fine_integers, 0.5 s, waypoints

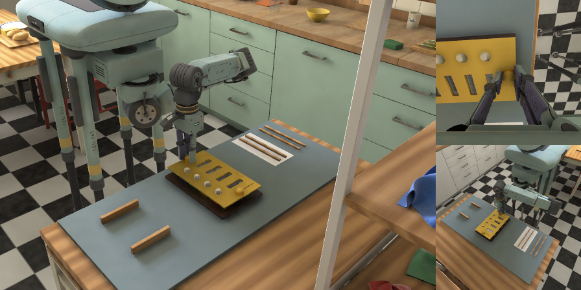R 490 -15 75, 1 0 -100, -100 6 -1, 23. Base. Camera 1330 -679 770, -62 58 -53, 67 74 1
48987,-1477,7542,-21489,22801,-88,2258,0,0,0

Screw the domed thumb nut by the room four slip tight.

48916,-1409,7533,-8734,30183,40,0,34,-33,5
